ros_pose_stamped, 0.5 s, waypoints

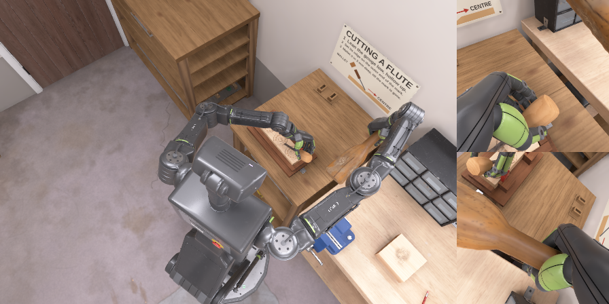R 618 -316 1100, -15 -37 -92, 27 88 -40, 0, tips 14 46 120, 21 44 123, 4 42 121, -12 47 122, -27 47 108. L 470 -103 980, -33 -38 -87, -87 48 12, 32, tips 15 -21 124, 22 -69 125, 4 -68 125, -13 -63 121, -27 -65 109. Base. Camera -173 -203 2278, 33 26 -91, 59 -81 -2
right_pose: {position: {x: 0.6185, y: -0.3160, z: 1.0996}, orientation: {x: -0.150, y: -0.968, z: 0.199, w: 0.045}}
right_gripper: {position: 0.0000}
right_thumb: {thumb_x: 0.0139, thumb_y: 0.0464, thumb_z: 0.1201}
right_index: {index_x: 0.0209, index_y: 0.0435, index_z: 0.1229}
right_middle: {middle_x: 0.0043, middle_y: 0.0424, middle_z: 0.1212}
right_ring: {ring_x: -0.0122, ring_y: 0.0473, ring_z: 0.1219}
right_little: {little_x: -0.0271, little_y: 0.0474, little_z: 0.1080}
left_pose: {position: {x: 0.4699, y: -0.1028, z: 0.9801}, orientation: {x: 0.502, y: -0.825, z: 0.079, w: 0.247}}
left_gripper: {position: 0.0323}
left_thumb: {thumb_x: 0.0152, thumb_y: -0.0211, thumb_z: 0.1244}
left_index: {index_x: 0.0215, index_y: -0.0692, index_z: 0.1252}
left_middle: {middle_x: 0.0041, middle_y: -0.0676, middle_z: 0.1253}
left_ring: {ring_x: -0.0129, ring_y: -0.0634, ring_z: 0.1212}
left_little: {little_x: -0.0273, little_y: -0.0648, little_z: 0.1090}
base: {forward: 0.0000, left: 0.0000, turn_left: 0.000}

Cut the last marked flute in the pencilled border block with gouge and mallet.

right_pose: {position: {x: 0.6287, y: -0.2411, z: 1.0466}, orientation: {x: -0.285, y: -0.946, z: 0.151, w: 0.022}}
right_thumb: {thumb_x: 0.0268, thumb_y: 0.0801, thumb_z: 0.0984}
right_index: {index_x: 0.0169, index_y: 0.0115, index_z: 0.0989}
right_middle: {middle_x: 0.0051, middle_y: 0.0361, middle_z: 0.1173}
right_little: {little_x: -0.0272, little_y: 0.0467, little_z: 0.1080}
left_pose: {position: {x: 0.4692, y: -0.1034, z: 0.9800}, orientation: {x: 0.502, y: -0.825, z: 0.080, w: 0.247}}
left_gripper: {position: 0.0171}
left_thumb: {thumb_x: 0.0184, thumb_y: -0.0592, thumb_z: 0.1104}
left_index: {index_x: 0.0205, index_y: -0.0474, index_z: 0.1182}
left_middle: {middle_x: 0.0041, middle_y: -0.0579, middle_z: 0.1220}
left_ring: {ring_x: -0.0118, ring_y: -0.0591, ring_z: 0.1195}
left_little: {little_x: -0.0274, little_y: -0.0654, little_z: 0.1090}
